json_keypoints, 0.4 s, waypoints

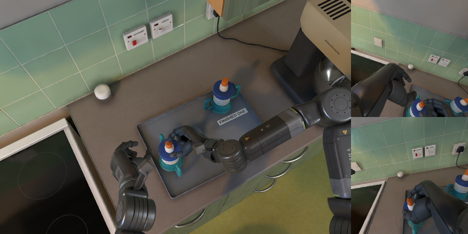R 556 -120 203, 46 55 -69, 76 -65 0, 20, tips 15 23 124, 15 72 125, 7 44 74, -10 40 66, -21 39 59. L 582 -30 330, 13 -75 -64, -98 -17 0, 16, tips 15 -25 124, 15 -69 125, 7 -44 74, -10 -40 66, -22 -39 59. Base. Camera 296 130 1137, 31 -32 -90, -77 -64 -3
{"right": {"points": [500.6, -185.8, 286.0, 541.1, -106.9, 202.7, 571.7, -132.7, 202.8], "thumb": [14.6, 22.8, 124.0], "index": [15.2, 71.6, 125.3], "middle": [6.6, 43.9, 74.5], "ring": [-9.8, 40.3, 66.2], "little": [-21.0, 38.9, 59.4]}, "left": {"points": [566.3, 60.9, 407.4, 564.8, -32.8, 330.3, 600.0, -26.6, 330.3], "thumb": [15.3, -25.5, 124.0], "index": [15.2, -68.9, 125.3], "middle": [6.5, -43.7, 74.5], "ring": [-9.7, -40.4, 66.1], "little": [-21.7, -39.3, 59.1]}, "base": [0.0, 0.0, 0.000]}

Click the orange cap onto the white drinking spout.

{"right": {"points": [504.5, -188.9, 286.2, 544.8, -110.4, 202.4, 575.2, -136.2, 202.4], "thumb": [14.9, 23.3, 124.0], "index": [14.9, 71.2, 124.8], "middle": [6.5, 43.5, 74.1], "ring": [-9.9, 40.5, 65.6], "little": [-20.6, 38.9, 59.6]}, "left": {"points": [566.8, 60.9, 406.9, 565.6, -32.7, 329.7, 600.3, -26.6, 329.8], "thumb": [15.3, -24.7, 124.2], "index": [14.6, -69.1, 125.1], "middle": [6.4, -43.3, 73.4], "ring": [-9.7, -40.5, 66.2], "little": [-21.5, -39.3, 59.1]}, "base": [0.1, 0.3, 0.000]}
